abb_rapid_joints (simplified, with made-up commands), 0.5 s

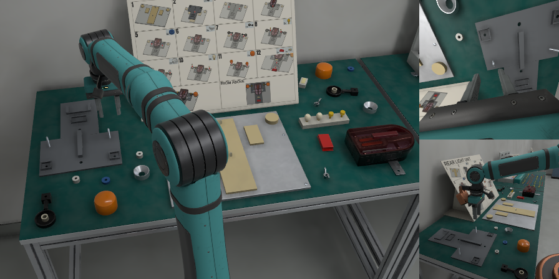R joints -16 5 98 0 76 16, 684 174 115, 0 -1 -100, 0 100 -1, 40. Base. Camera -460 141 1035, 71 -17 -68, -23 -97 1
MoveAbsJ [-15.7,5.4,98.4,-0.4,76.1,15.7], v10, fine, tool0;
g_MoveTo 40.4;
Set_base [0.0,0.0,0.0];

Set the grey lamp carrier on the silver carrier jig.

MoveAbsJ [-23.5,10.4,97.3,0.0,72.0,23.5], v300, fine, tool0;
